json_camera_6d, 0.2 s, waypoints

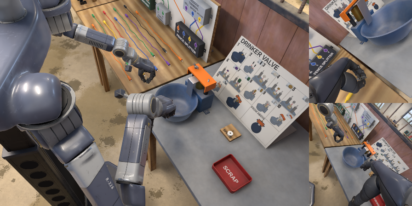R 14 55 915, 1 63 78, 52 -67 53, 96, tips 15 -12 123, 24 105 124, 6 106 125, -10 40 66, -22 39 60. L -39 -119 1317, 0 63 77, -99 8 -7, 3, tips 16 -36 124, 25 -53 126, 7 -56 126, -10 -43 55, -22 -42 51. Base. Camera 978, -1 -63 -78
{"right": {"position": [0.014, 0.055, 0.915], "rotation": [-0.853, -0.401, 0.335, 0.522, -0.666, 0.533], "gripper": 0.096, "thumb": [0.015, -0.012, 0.123], "index": [0.024, 0.105, 0.124], "middle": [0.006, 0.106, 0.125], "ring": [-0.010, 0.040, 0.066], "little": [-0.022, 0.039, 0.060]}, "left": {"position": [-0.039, -0.119, 1.317], "rotation": [0.108, 0.770, -0.628, -0.994, 0.084, -0.069], "gripper": 0.003, "thumb": [0.016, -0.036, 0.124], "index": [0.025, -0.053, 0.126], "middle": [0.007, -0.056, 0.126], "ring": [-0.010, -0.043, 0.055], "little": [-0.022, -0.042, 0.051]}, "base": [0.000, 0.000, 0.000]}

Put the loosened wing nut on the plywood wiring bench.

{"right": {"position": [0.015, 0.056, 0.915], "rotation": [-0.851, -0.404, 0.336, 0.525, -0.663, 0.534], "gripper": 0.096, "thumb": [0.015, -0.012, 0.123], "index": [0.023, 0.106, 0.124], "middle": [0.006, 0.106, 0.125], "ring": [-0.010, 0.040, 0.066], "little": [-0.021, 0.039, 0.060]}, "left": {"position": [-0.039, -0.112, 1.325], "rotation": [0.110, 0.771, -0.627, -0.994, 0.086, -0.068], "gripper": 0.000, "thumb": [0.016, -0.050, 0.119], "index": [0.022, -0.045, 0.123], "middle": [0.006, -0.046, 0.121], "ring": [-0.010, -0.043, 0.056], "little": [-0.021, -0.042, 0.050]}, "base": [0.000, 0.000, 0.000]}
